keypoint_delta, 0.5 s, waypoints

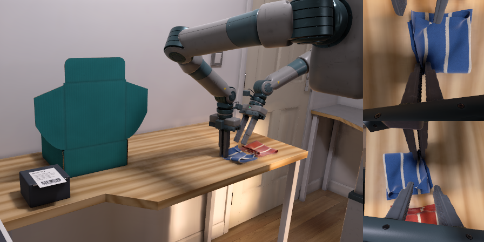R 289 491 1463, -36 88 -31, -44 13 89, 43. L 212 533 1392, 7 100 0, 73 -5 -68, 8. Base. Camera 547, 2 27 96, 100 -6 0

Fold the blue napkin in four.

R474502483539521525540517527 L473501481544488537551490531 B500500500
